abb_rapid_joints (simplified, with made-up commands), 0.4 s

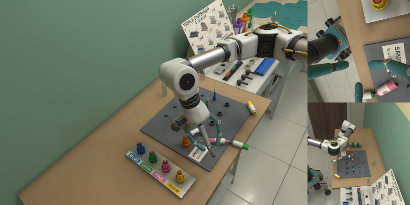R joints 79 51 -81 92 -81 102 -67, 444 -204 958, -34 9 -94, 30 -93 -20, 42, tips 0 -28 199, 24 13 199, -24 14 199. Torso joints 380. Base. Camera 452 269 1610, 25 -70 -67, -96 -24 -11
MoveAbsJ [79.3,50.9,-80.9,92.0,-80.6,101.5,-67.3], v10, fine, tool0;
g_MoveTo 42.0;
Set_thumb [0.0,-27.6,199.4];
Set_index [23.6,13.4,199.3];
Set_middle [-23.9,13.7,199.4];
Set_torso [379.9];
Set_base [0.0,0.0,0.0];

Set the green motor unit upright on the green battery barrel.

MoveAbsJ [74.6,61.1,-81.3,93.9,-73.7,105.6,-103.6], v300, fine, tool0;
Set_thumb [0.0,-26.9,199.7];
Set_index [23.8,13.6,199.3];
Set_middle [-23.3,13.2,199.4];
Set_base [0.0,0.1,0.0];
